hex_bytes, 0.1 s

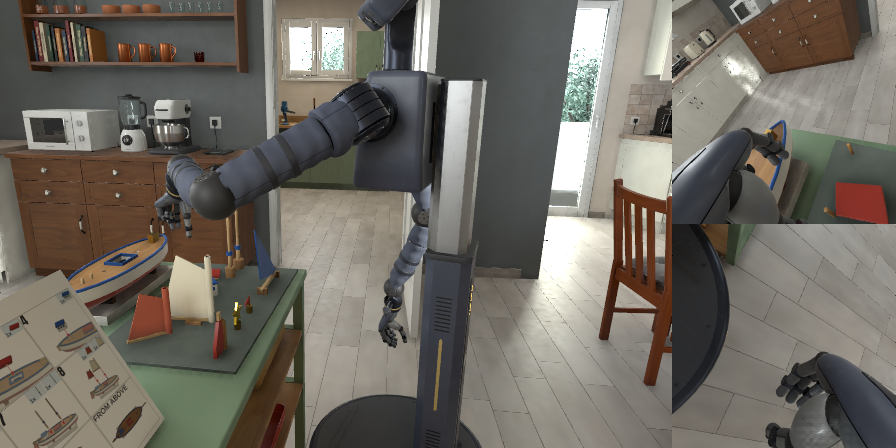R 241 870 1493, 58 81 -7, -74 56 37, 31, tips 15 24 124, 21 70 125, 4 70 125, -12 70 122, -28 73 110. L -431 370 1236, 4 99 10, 67 5 -74, 71, tips 15 -4 124, 24 -90 126, 7 -90 125, -10 -40 66, -21 -39 60. Base. Camera 1286, 0 27 96, 100 -1 0

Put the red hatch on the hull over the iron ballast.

800800800800800800ACF80080080080080080080080080080080080080080080089A81885B7D67E58DB425800800800800800800800800800800800800800800800800800800
